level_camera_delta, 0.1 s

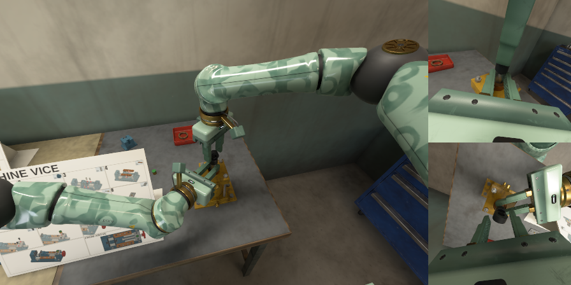R -2 388 365, -1 100 -1, -63 -1 -78, 42. L -5 442 356, 52 18 83, 85 0 -53, 19. Base. Head -13 44. Camera 620, 0 69 72, 100 0 0

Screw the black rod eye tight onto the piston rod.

R500500500500442500500 L500498500501500500488 B500500500
